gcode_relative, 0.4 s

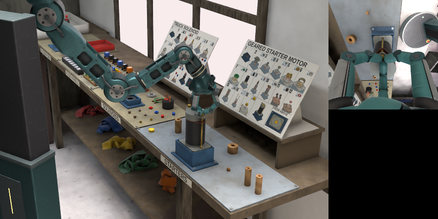R 403 -408 214, 0 0 -100, -48 88 0, 7, tips 0 -12 136, 10 6 136, -10 6 136. Base. Camera -1070 -1146 951, 78 48 -40, 52 -85 0

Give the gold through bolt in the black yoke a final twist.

G91 G1 X0.3 Y-0.4 Z-2.7 A-0.1 B0.3 C-22.6 S16.9
M100 (thumb) 0.0 -5.0 -0.1
M100 (index) 4.3 3.0 -0.3
M100 (middle) -4.0 1.9 0.1
